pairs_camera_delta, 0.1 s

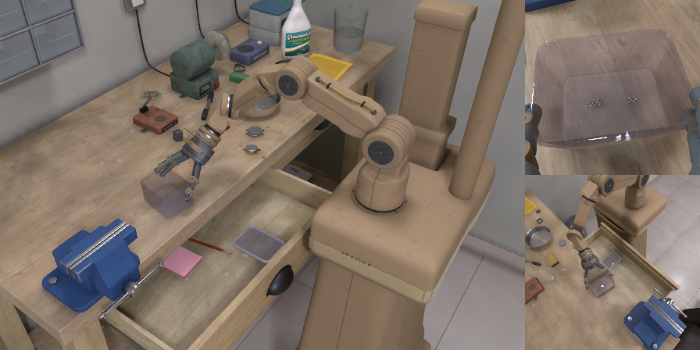R -211 19 1252, -59 80 4, -62 -49 61, 106, tips 0 -62 123, 10 63 123, -10 60 124. Camera 1007, -1 -78 -63

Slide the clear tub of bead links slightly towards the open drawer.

position x=+2 y=+2 z=+2 rotation rx=+0.0 ry=+0.0 rz=-0.2 grip=-12 thumb thumb_x=+0 thumb_y=+8 thumb_z=+3 index index_x=+0 index_y=-10 index_z=+4 middle middle_x=+0 middle_y=-7 middle_z=+2
